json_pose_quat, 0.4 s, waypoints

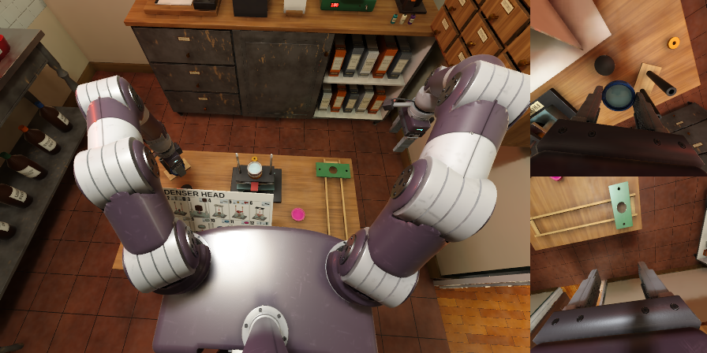R 481 -402 313, 0 0 -100, 100 -1 0, 67. L 429 368 140, 0 1 -100, 68 73 1, 55. Base. Head 3 63. Camera 6 3 934, 45 2 -89, 5 -100 0
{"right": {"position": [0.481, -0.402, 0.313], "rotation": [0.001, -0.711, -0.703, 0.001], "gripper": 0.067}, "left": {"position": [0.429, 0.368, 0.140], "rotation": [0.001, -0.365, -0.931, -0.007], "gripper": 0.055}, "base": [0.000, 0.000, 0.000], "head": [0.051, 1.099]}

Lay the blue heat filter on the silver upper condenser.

{"right": {"position": [0.481, -0.403, 0.313]}, "left": {"position": [0.463, 0.261, 0.233], "rotation": [0.000, -0.365, -0.931, -0.002], "gripper": 0.045}, "head": [0.050, 1.097]}
